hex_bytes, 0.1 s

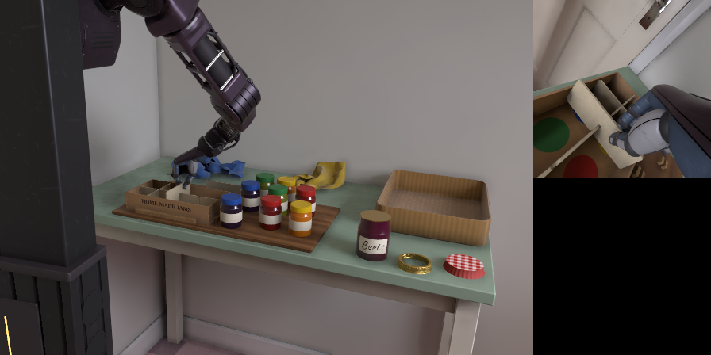R -216 442 1294, -14 99 -2, -99 -13 7, 0, tips 13 35 104, 16 46 105, 4 43 104, -8 32 50, -17 32 46. Base. Camera 1315, 1 30 95, 100 -3 0

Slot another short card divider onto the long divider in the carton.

7FA7F883B800800800FFF800800800800800800800800800800800800800800800800800800
